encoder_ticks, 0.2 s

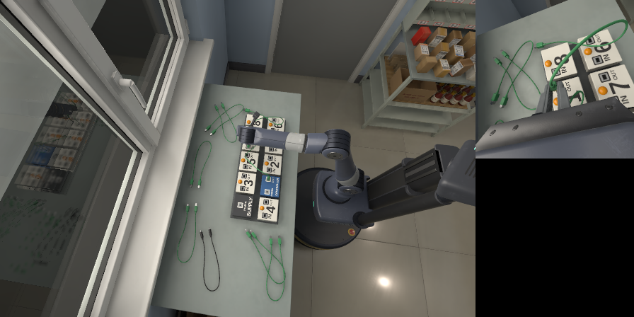R joints 6 36 60 -35 82 89, 577 -181 895, 0 -58 -82, -100 1 0, 12. Torso joints 277. Base. Camera 557 403 1935, 5 -38 -93, -99 -13 -1
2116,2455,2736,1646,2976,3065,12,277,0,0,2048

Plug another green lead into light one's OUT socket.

2113,2466,2778,1643,2934,3099,0,277,0,0,2048
